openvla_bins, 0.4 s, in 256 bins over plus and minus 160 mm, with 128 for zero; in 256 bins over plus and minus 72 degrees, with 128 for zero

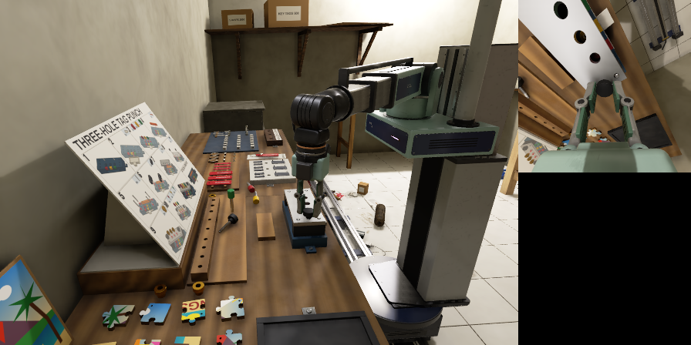R 118 84 703, 3 93 38, 88 15 -45, 26. Base. Camera 443, -3 -93 -37

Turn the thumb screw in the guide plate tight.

128 128 128 128 128 128 99 128 128 128
